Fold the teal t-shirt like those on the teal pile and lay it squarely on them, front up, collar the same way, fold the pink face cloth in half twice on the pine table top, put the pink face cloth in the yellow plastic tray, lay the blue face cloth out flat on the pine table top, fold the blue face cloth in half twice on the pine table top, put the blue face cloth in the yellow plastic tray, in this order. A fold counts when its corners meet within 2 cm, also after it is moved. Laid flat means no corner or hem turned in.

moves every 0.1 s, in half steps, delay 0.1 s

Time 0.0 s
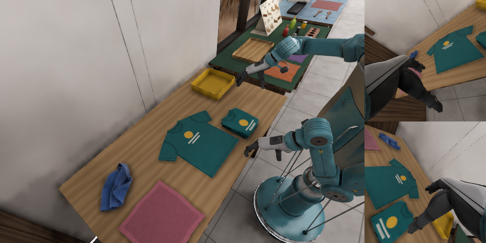C549 R574649437500600500404500527096t515488623i521606624m504606625e642626484 L568665346500600500596500473096t515512623i521394624m504394625e628674319

hold
B502503498
B506510491
B512520483
B519530475
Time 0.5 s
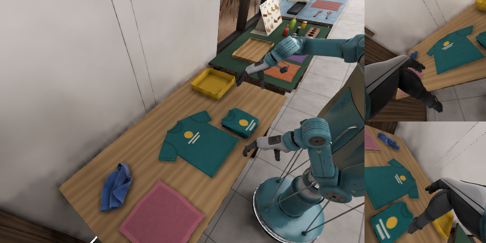C549 R574649437500600500404500529096t515488623i521606624m504606625e642626482 L566664346500600500596500471096t515512623i521394624m504394625e626674318

B524538468
B528545462
B532549458
B534552455
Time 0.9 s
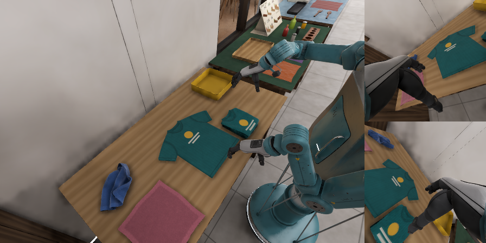C549 R566649433500600500408500539096t515488623i521606624m504606625e640626472 L549664343500600500592500461096t515512623i521394624m504394625e608674310

B535553454
B534553454
B533550456
B530546460
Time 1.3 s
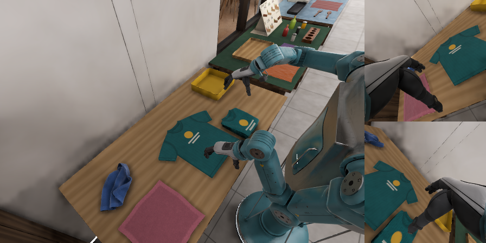C549 R555649428500600500414500552096t515488623i521606624m504606625e634626457 L526665342500600500586500449096t515512623i521394624m504394625e580674301

B526540466
B521533472
B515524479
B508514487
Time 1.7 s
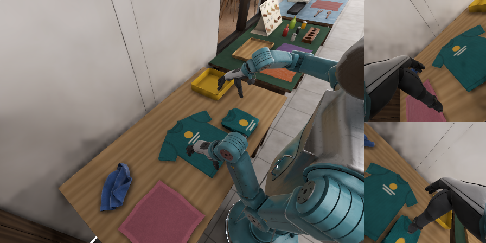C549 R547649427500600500420500560096t515488623i521606624m504606625e628626447 L509665344500600500580500440096t515512623i521394624m504394625e557674298

B503505495
hold
hold
hold
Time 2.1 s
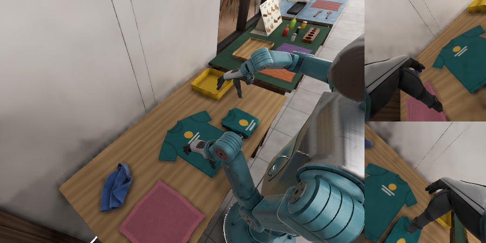C549 R547649427500600500421500561096t515488623i521606624m504606625e627626445 L507665345500600500579500439096t515512623i521394624m504394625e553674297

hold
hold
hold
R500502500 L500502500
R500510500e495522496 L500510500e500510500
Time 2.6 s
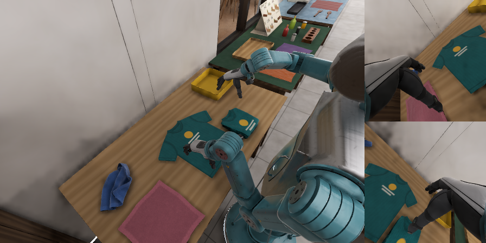C549 R547649427500600500421500561096t515488623i521606624m504606625e627626445 L507665345500600500579500439096t515512623i521394624m504394625e553674297

R500526500e492548494 L500526500e500526503
R499542502e491566493 L500542500e500540503
R499552502e492572494 L499552502e506546499
R500554500e492570494 L499552502e509546502
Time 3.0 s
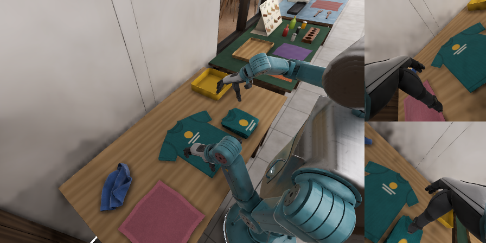C549 R546656427500600500421500561096t515488623i521606624m504606625e626635444 L507672345500600500579500439096t515512623i521394624m504394625e553679297

R500548500e492564497 L500550500498500499500e508544503
R500544500e492558497 L499550502e503544502
R500542500e491556498 L496552502498500496500e499544502
R500540500e490558497 L496552502e499544502
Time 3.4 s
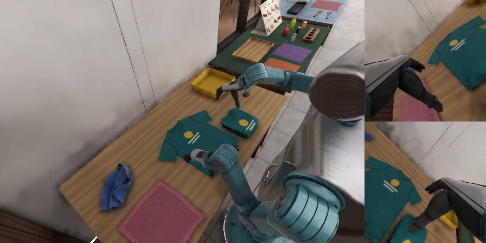C549 R546667427500600500421500561096t515488623i521606624m504606625e625649443 L507683345501600499579499439096t515512623i521394624m504394625e555689297

R500540500e488558496 L499550502498500499500e499544502
R500532500e484556498 L499542502498500499500e494542508
R501518498e481546498 L499524502e487532513
R501504498e488524496
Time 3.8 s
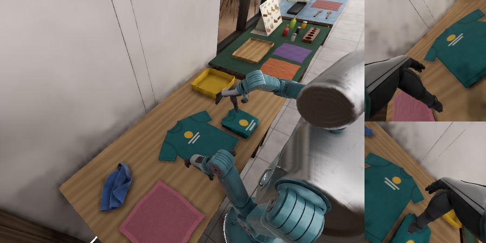C549 R546674427500600500421500561096t515488623i521606624m504606625e622662442 L506693345503600498579496439096t515512623i521394624m504394625e554698298

hold
hold
L500504500498500499500
hold
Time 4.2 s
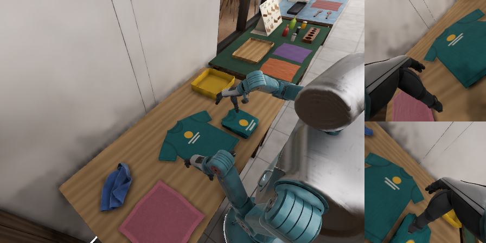C549 R547674427500600500421500561096t515488623i521606624m504606625e621665442 L507693345503600498579496439096t515512623i521394624m504394625e553700299

E508501
E527502
E548504
L500500500 E557505
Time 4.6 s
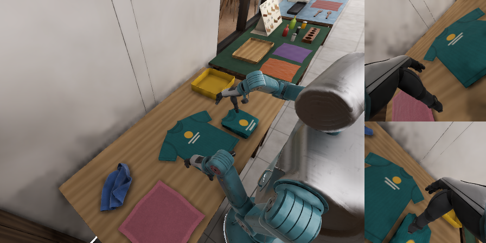C549 R547674427500600500421500561096t515488623i521606624m504606625e621665442 L506693345503600497579496439096t515512623i521394624m504394625e553700299

E544504
hold
hold
hold
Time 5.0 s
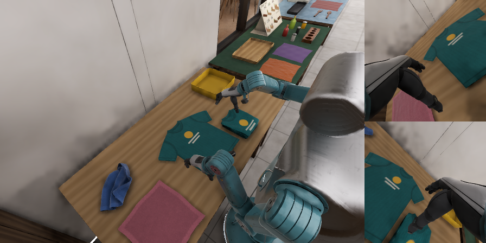C549 R547674427500600500421500561096t515488623i521606624m504606625e621665442 L506693345503600497579496439096t515512623i521394624m504394625e553700299

hold
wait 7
R510520487t500504501i500496501m500496500e518494507 L514508512501500502500t500496501i500504501m500504500e505504486
R523540474t500510501i500490501m500490500e534498504 L528518524t500490501i500510501m500510500e505506474
R530546470t500510501i500488501m500488500e536512497 L535522529501500502500t500490501i500512501m500512500e501506469
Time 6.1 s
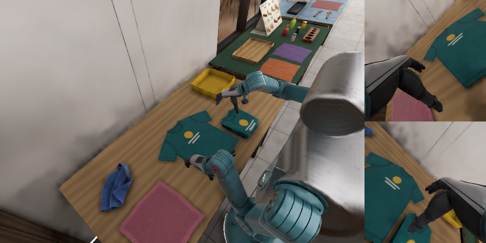C549 R547676426500600500421500561096t515489623i521605625m504606625e622664442 L507694346503600498579496439096t515511623i521395625m504395625e553700298

R528546468t500512500i500488500m500488500e531520491 L534522527t500488500i500512500m500512500e497506470
R525546470t500512500i500489500m500488500 L530522525501502502500t500488500i500511500m500512500e494504472
R525544473t500512500i500489500m500488500 L530522525503502500500t500488500i500511500m500512500e493504475
R524542476t500513500i500489500m500488500 L528522524503500500500t500487500i500511500m500512500e502504483
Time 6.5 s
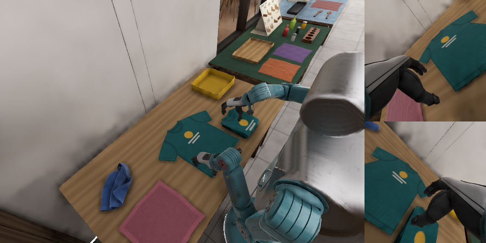C549 R553686419500600500421500561071t515504624i521589626m504590625e629667441 L514698352501600498579498439071t515496624i521411626m504410625e553701292

R521540478t500512500i500489500m500488500 L526522520501500502500t500488500i500511500m500512500
R518540478t500503500i500498500m500499500 L522520518t500497500i500502500m500501500
R515540481t501511499i500493499m500496499 L518520517503500500500t500489499i500507499m500504499
R513538485500502500500t500501500i500497500m500497500 L515522513t500499500i500503500m500503500
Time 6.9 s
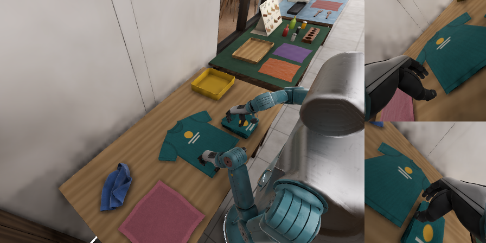C549 R558695414500600500421500561045t515517624i521577626m504577625e635671438 L520703357500600499579499439046t515483624i521423626m504423625e554702290

R513536487i500498500m500499500 L513520510i500502500m500501500
R511534489t500509499i500493499m500496500 L511520507t500491499i500507499m500504500
R510534490t499500500i501500500m500499500 L506520505t500499500i501500500m500501500
R507532492t500499500i500501500 L504520502t500501500i500499500
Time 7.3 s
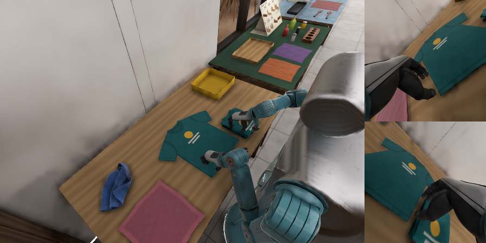C549 R561703411500600500421500562039t515520624i521573625m504576625e639674436 L523707359500600500579500439039t515480624i521427625m504424625e557702288

R505532496 L503520500
R503532498 L502520499e494500482
R503530498 L500520500e485500481
R502528496 L500518500e484500482
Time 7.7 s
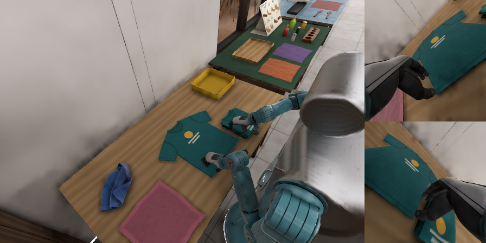C549 R562710410500600500421500562039t515520624i521574625m504574625e642676434 L523712359500600500579500439039t515480624i521426625m504426625e558702285

R503526498 L500518500e484500482
R503524498 L500518500e484500482
R502524499 L500518500e486500485
Re505508491 L500512500e491500492
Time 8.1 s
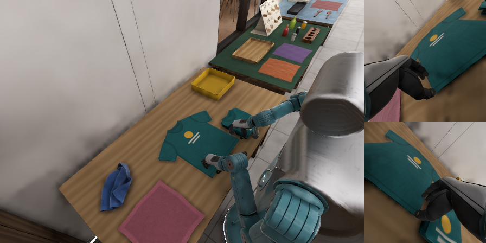C549 R562715409500600500421500562039t515520624i521574625m504574625e645676432 L523716359500600500579500439040t515480624i521426625m504426625e554702281

R500504500
R500500500
hold
hold
Le455496491
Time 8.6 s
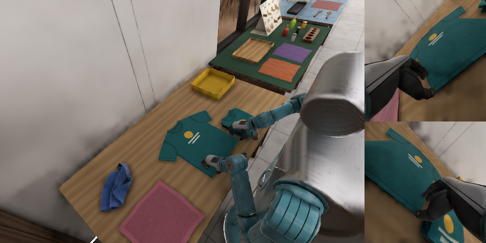C549 R562717409500600500421500562039t515520624i521574625m504574625e645678431 L523717359500600500579500439040t515480624i521426625m504426625e553702280

L501500502e413488486
L498500501500502500500e396480487
R500500500 L500500500e400472491
L502500499500500500500e405466498
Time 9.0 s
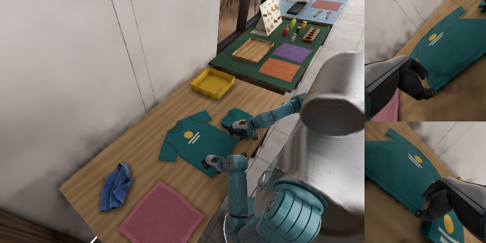C549 R562717409500600500421500562039t515520624i521574625m504574625e645678431 L523717360500600500579500438040t515480624i521426625m504426625e539699278

Le410460504
Le413456509
Le419452512
Le425448517
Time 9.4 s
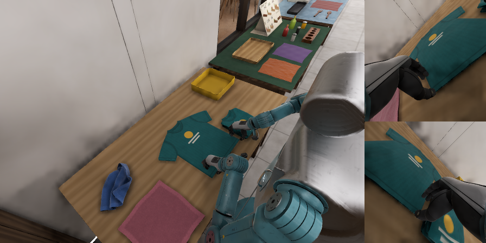C549 R562717409500600500421500562039t515520624i521574625m504574625e645678431 L524717360499600500579501438040t515480624i521426625m504426625e519691278

Le430444521
Le436442525
Le441438528
L500500500e446436532
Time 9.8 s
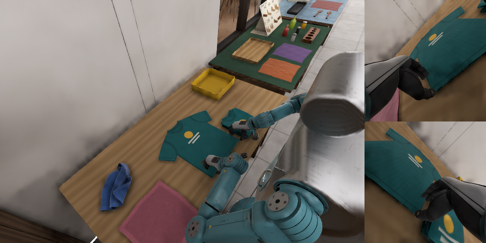C549 R562717409500600500421500562039t515520624i521574625m504574625e645678431 L524717360499600501579501438040t515480624i521426625m504426625e504680283

Le456442529
L499500498
hold
hold
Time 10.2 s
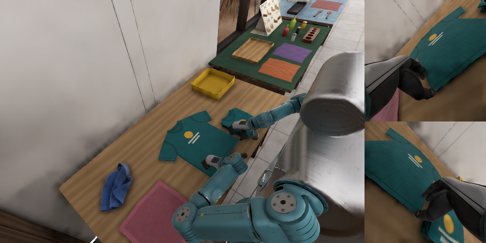C549 R562717409500600500421500562039t515520624i521574625m504574625e645678431 L523717360500600501579501439040t515480624i521426625m504426625e496669288

hold
R498508501 L498508501
R497514502 L497516502e498498501
R497518502 L497518502
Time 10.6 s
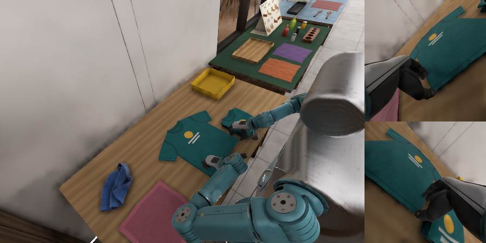C549 R562718409500600500421500562039t515520624i521574625m504574625e645678431 L523718359500600500579500439040t515480624i521426625m504426625e496669288

R497518502 L497518502
R498518501 L497518502
R498516501 L497516502
R498510501 L498510501
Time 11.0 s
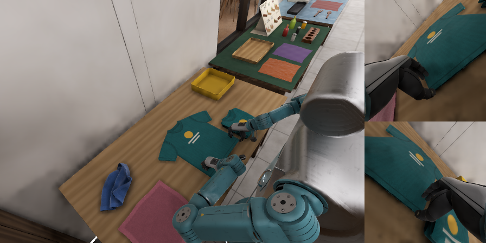C549 R562722410500600500421500562039t515520624i521574625m504574625e646678430 L522722360500600500579500438040t515480624i521426625m504426625e496669287

hold
hold
hold
R500502500 L500502500
R500506500 L500506500
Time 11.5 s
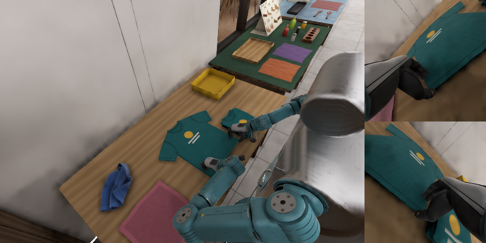C549 R562723410500600500421500562039t515520624i521574625m504574625e646679430 L522723360500600500579500438040t515480624i521426625m504426625e496670287

hold
hold
hold
R500502500 L500502500
R500506500 L500504500
